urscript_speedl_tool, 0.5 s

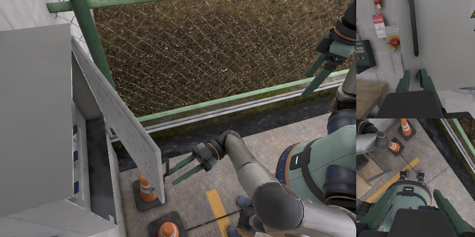R 382 374 394, 0 100 0, 46 0 89, 80. L 7 584 190, -84 6 -54, -54 1 84, 24. Camera 1808, 3 82 57, 100 -4 0

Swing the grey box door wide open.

speedl(in_tool([0.000, 0.000, 0.000, 0.00, 0.00, 0.00]), a=5) # right
rq_move(0) # right
speedl(in_tool([0.028, -0.114, 0.036, -0.62, -0.15, 0.06]), a=5) # left
rq_move(180) # left
